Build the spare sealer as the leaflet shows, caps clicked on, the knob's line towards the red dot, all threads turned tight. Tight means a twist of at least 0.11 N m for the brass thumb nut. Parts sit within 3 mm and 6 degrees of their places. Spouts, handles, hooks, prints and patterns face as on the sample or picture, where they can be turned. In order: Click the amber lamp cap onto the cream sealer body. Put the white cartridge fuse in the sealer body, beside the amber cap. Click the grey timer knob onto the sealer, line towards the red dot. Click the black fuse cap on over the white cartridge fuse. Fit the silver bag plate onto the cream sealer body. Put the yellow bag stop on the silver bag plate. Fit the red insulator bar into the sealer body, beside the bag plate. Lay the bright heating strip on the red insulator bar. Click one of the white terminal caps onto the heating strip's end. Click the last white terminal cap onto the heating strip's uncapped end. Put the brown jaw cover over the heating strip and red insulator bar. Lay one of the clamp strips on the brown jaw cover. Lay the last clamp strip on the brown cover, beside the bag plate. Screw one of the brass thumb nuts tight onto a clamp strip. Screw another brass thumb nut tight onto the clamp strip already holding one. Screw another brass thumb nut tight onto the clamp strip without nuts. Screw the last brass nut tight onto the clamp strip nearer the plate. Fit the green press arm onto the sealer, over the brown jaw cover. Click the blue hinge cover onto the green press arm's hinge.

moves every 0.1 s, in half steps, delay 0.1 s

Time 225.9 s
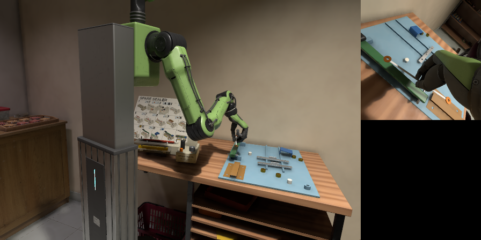C511 R577578522487599508598514487002t515539625i524557625m507555625r490540563e523551460

R462490528502468497500
R462490528502468497500
R462490528502468497500
R462492528502468497500
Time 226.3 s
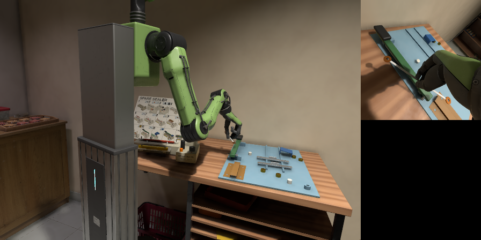C511 R570576527487599506599512510002t515539625i524557625m507555625r490540563e518553461

R462492528502468497500
R462492528503468495500
R462492528503468495500
R461492530503470495500
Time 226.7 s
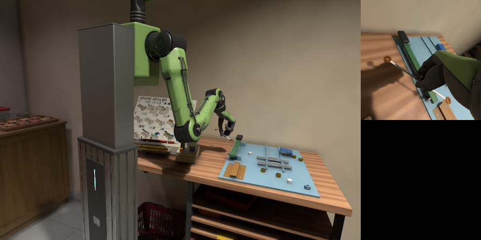C511 R562574533490599505594508532002t515539624i524557625m507555625r490540563e511555464

R461492530503470495500
R460492529502468494500
R460492529502468494500
R460492529502468494500
